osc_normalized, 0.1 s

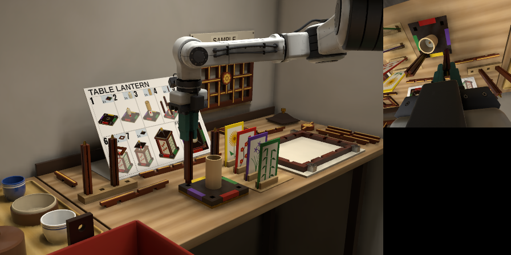R 688 -336 173, 1 0 -100, 67 75 0, 17. Base. Camera 529 757 511, 13 -95 -28, -99 -14 0

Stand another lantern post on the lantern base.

[0.000, 0.000, -0.015, 0.000, 0.000, 0.000, 1.00, 0.000, 0.000, 0.000]
